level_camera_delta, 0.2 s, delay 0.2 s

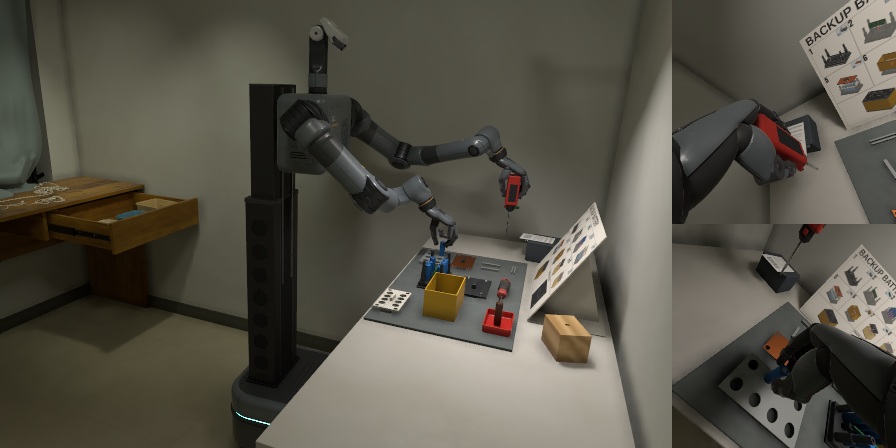R 394 542 1686, 0 100 1, 97 1 -25, 21, tips 16 28 124, 25 66 124, 6 65 124, -13 40 66. L 642 369 1734, 2 100 1, -98 2 17, 36, tips 13 -21 123, 26 -72 125, 6 -74 125, -14 -67 121. Base. Camera 613, 1 28 96, 100 -3 0

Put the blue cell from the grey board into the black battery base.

R500500500500500500489t500506500i500494500m500494500r500500500 L500499500500500500485t506468490i498520495m500514495r500500500 B500500500
